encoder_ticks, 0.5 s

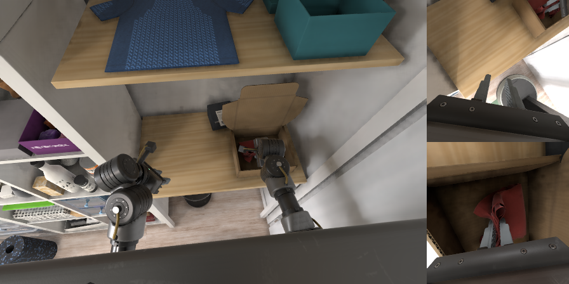R joints 6 -1 -6 87 12 -68 -99, 544 -241 41, 40 -3 -91, 91 5 40, 10. L joints -5 -5 -16 126 32 -103 -62, 414 135 189, 29 -31 -91, -73 -69 0, 32. Torso joints 941. Base. Head -6 57. Camera 140 -8 824, 53 -5 -85, -10 -99 0
2111,2035,1985,3038,2184,1276,923,10,1991,1993,1863,3487,2411,877,1343,32,941,0,0,2048,1983,2700

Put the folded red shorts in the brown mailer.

2108,2040,1980,3039,2188,1271,923,28,1991,1993,1863,3487,2411,877,1342,32,941,0,0,2048,1981,2701
